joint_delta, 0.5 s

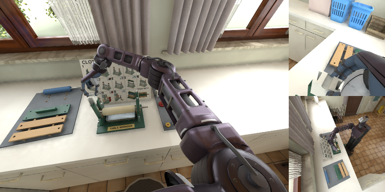R joints 89 19 -83 57 126 -76 -29, 546 16 212, -41 15 -90, 32 95 1, 20, tips 11 24 104, 19 56 105, 4 56 105, -9 36 47, -18 35 42. Torso joints 774. Base. Head -28 46. Camera 123 -39 562, 61 -32 -72, -47 -88 0

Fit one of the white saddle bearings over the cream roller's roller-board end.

R462489504474498501477485t501520493i499489497m500489496r500499500l500500500 B500500500
